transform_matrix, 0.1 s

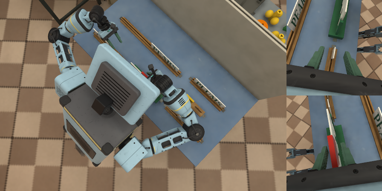R 405 20 1074, -1 59 -80, 100 1 0, 33. L 415 298 1071, 0 -61 -79, -100 0 0, 50. Base. Camera 189 -179 2093, 12 12 -99, 73 -69 0
right matrix: -0.011 1.000 -0.008 0.405 0.805 0.014 0.594 0.020 0.594 0.000 -0.805 1.074; gripper: 0.033
left matrix: 0.005 -1.000 0.000 0.415 -0.791 -0.004 -0.612 0.298 0.612 0.003 -0.791 1.071; gripper: 0.050
base: 0.000 0.000 0.000

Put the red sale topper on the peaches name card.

right matrix: -0.012 1.000 -0.008 0.405 0.804 0.015 0.595 0.020 0.595 0.001 -0.804 1.075; gripper: 0.037
left matrix: 0.005 -1.000 0.001 0.415 -0.791 -0.004 -0.612 0.298 0.612 0.002 -0.791 1.071
